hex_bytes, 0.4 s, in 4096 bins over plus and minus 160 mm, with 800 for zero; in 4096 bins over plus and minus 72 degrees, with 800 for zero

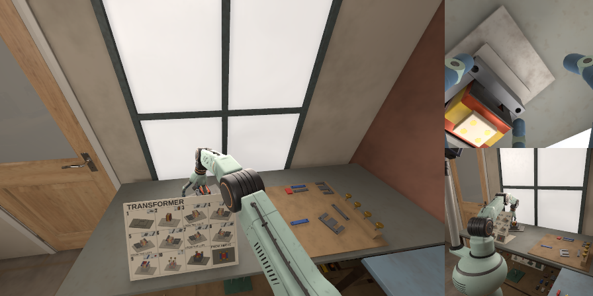R -151 658 560, -24 96 -14, -79 -11 60, 108, tips 0 -62 147, 53 31 147, -54 31 146. Base. Camera 734, 0 53 85, 100 0 0

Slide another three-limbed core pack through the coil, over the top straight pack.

82280E7828008008003C9800800800800800800800800800800800800
